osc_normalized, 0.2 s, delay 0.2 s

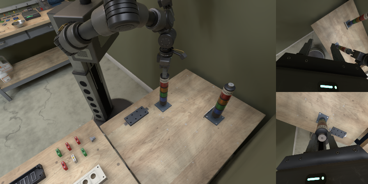R 518 -154 290, 0 1 -100, 1 -100 -1, 34. L 507 111 483, 38 6 -92, 17 -99 1, 62. Base. Camera 599 -815 862, -24 63 -73, 96 27 -8

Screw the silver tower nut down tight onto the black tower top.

[0.000, -0.001, 0.002, 0.000, -0.002, 0.653, 0.38, 0.000, 0.000, 0.000, 0.000, 0.000, 0.000, -0.13, 0.000, 0.000, 0.000]
